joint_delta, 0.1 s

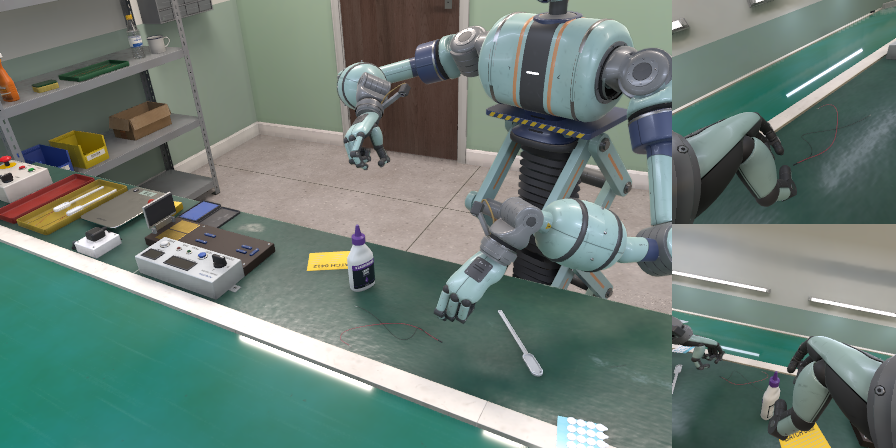R joints 56 62 -54 133 52 -53 65, 495 -127 978, 14 48 -86, 94 21 27, 28, tips 16 17 107, 16 77 108, 6 44 75, -10 40 66. L joints 30 30 -26 106 30 -80 43, 587 188 812, 1 -25 -97, -100 -9 1, 9, tips 18 -30 106, 18 -64 108, 6 -43 74, -10 -40 66. Torso joints 340. Camera 1205 736 1488, -49 -72 -50, -79 61 -10

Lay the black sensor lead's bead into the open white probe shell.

R500500500500500500500501t500500500i500500500m500500500r500500500 L491485488469481533495501t500500500i500499500m500500501r500500499
